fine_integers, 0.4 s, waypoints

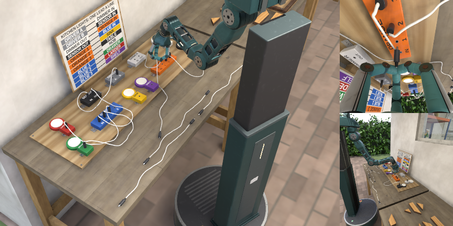R 554 70 87, -2 35 -94, -90 40 17, 0, tips 0 -5 137, 7 4 137, -6 4 137. Base. Camera -834 931 1346, 58 -40 -71, -56 -83 1
55437,7020,8685,-15682,24782,4666,0,0,-493,13650,652,376,13717,-637,368,13671,0,0,0

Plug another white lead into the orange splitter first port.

55643,6240,8007,-15330,24411,5329,409,0,707,12622,-1141,-649,12085,1088,-647,12206,-2,0,-6
